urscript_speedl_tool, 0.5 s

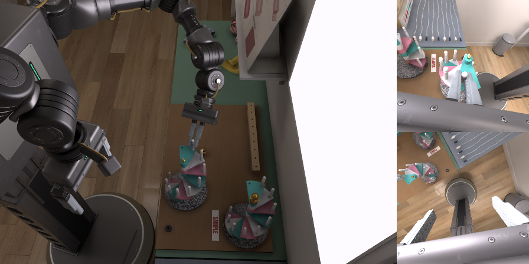R -209 565 279, 0 100 0, -29 0 -96, 110. L -23 883 570, -26 62 -74, -94 -1 33, 8. Base. Camera 1140, -1 82 57, 100 1 0

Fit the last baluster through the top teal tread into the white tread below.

speedl(in_tool([0.000, 0.000, 0.000, 0.00, 0.00, 0.00]), a=5) # right
rq_move(0) # right
speedl(in_tool([-0.002, 0.004, 0.001, 0.00, 0.00, 0.00]), a=5) # left
rq_move(254) # left
set_base([0.000, 0.000, 0.000])
